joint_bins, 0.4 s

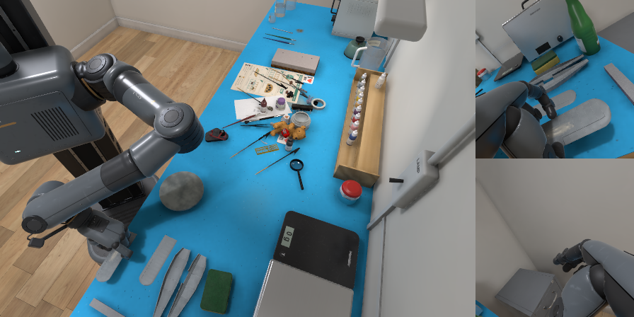R joints -7 90 24 129 -106 45 -79, 512 -191 280, 43 74 -52, 85 -53 -5, 96, tips 17 -13 122, 29 106 123, 6 107 125, -18 107 121. L joints 84 47 -86 118 -123 106 -37, 443 84 39, 14 -1 -99, -59 -80 -7, 19, tips 17 -22 108, 26 -71 109, 6 -44 66, -13 -42 59. Torso joints 523. Camera 777 290 774, -54 24 -81, 41 91 0

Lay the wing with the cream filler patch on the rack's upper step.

127 128 127 129 126 127 129 255 128 128 128 128 128 128 128 128 128 128 128 128 146 160 107 150 127 122 159 12 128 128 128 128 128 128 128 128 128 128 128 128 131
